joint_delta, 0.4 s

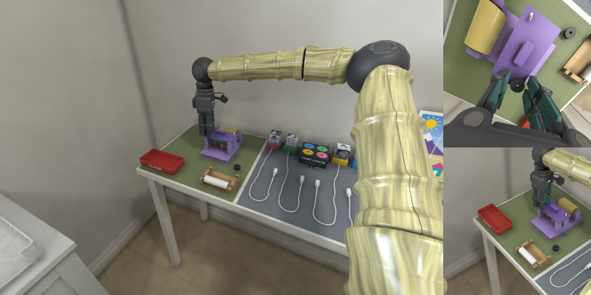R joints 127 43 54 92 116 82 164, 797 -283 114, 0 0 -100, -82 58 0, 35. Torso joints 450. Base. Head -25 34. Camera 130 -38 497, 75 -35 -56, -42 -91 0

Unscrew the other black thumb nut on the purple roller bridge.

R500500500501500500500465 B500500500 E500500
